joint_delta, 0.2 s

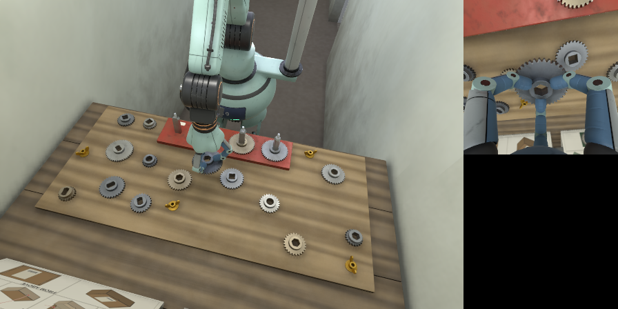R joints -4 11 118 -1 40 -48, 390 25 99, 2 0 -100, 61 79 1, 29, tips 0 -23 132, 21 11 132, -18 11 132. Torso joints 209. Base. Camera 805 176 730, -58 -11 -81, -24 97 3

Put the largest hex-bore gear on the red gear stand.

R517404594503506469485t500514492i480489486m519490486 B500500500
